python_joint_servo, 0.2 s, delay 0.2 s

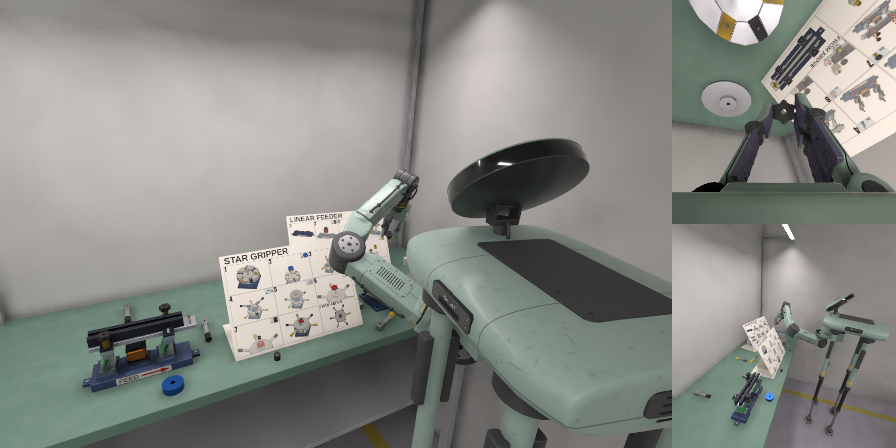R joints -56 111 62 99 -97 -97 -7, 758 11 1095, 42 1 -91, 60 75 29, 26. Torso joints 604. Base. Camera -461 476 1580, 92 -19 -33, -20 -98 3
arm.servo_j([-0.974, 1.943, 1.084, 1.726, -1.694, -1.689, -0.123])
arm.gripper.move(0.026)
torso.move(0.604)
base.move(0.000, 0.000, 0.000)

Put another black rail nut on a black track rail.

arm.servo_j([-1.073, 1.958, 1.098, 1.640, -1.681, -1.687, -0.614])
arm.gripper.move(0.000)
